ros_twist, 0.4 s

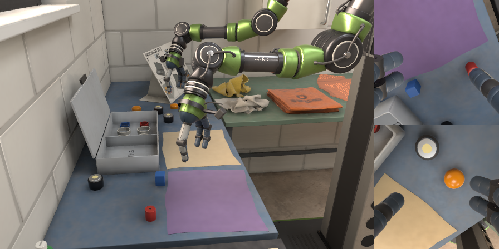R 629 -325 175, 0 1 -100, -63 -78 -1, 68, tips 0 -43 145, 12 42 147, -12 42 147. L 607 298 192, 0 1 -100, 57 82 0, 68, tips 0 43 145, 12 -42 146, -12 -42 146. Base. Camera 677 1035 594, -7 -91 -41, -100 8 -1

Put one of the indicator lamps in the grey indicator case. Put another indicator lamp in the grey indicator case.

right_twist: {linear: {x: 0.021, y: -0.017, z: -0.010}, angular: {x: -0.01, y: 0.02, z: -0.62}}
right_gripper: {position: 0.068}
right_thumb: {thumb_x: 0.000, thumb_y: 0.000, thumb_z: 0.000}
right_index: {index_x: 0.000, index_y: 0.000, index_z: 0.000}
right_middle: {middle_x: 0.000, middle_y: 0.000, middle_z: 0.000}
left_twist: {linear: {x: 0.047, y: -0.082, z: 0.001}, angular: {x: -0.01, y: 0.01, z: -0.60}}
left_gripper: {position: 0.069}
left_thumb: {thumb_x: 0.000, thumb_y: 0.000, thumb_z: 0.000}
left_index: {index_x: 0.000, index_y: 0.000, index_z: 0.000}
left_middle: {middle_x: 0.000, middle_y: 0.000, middle_z: 0.000}
cmd_vel: {linear: {x: 0.000, y: 0.000}, angular: {z: 0.000}}
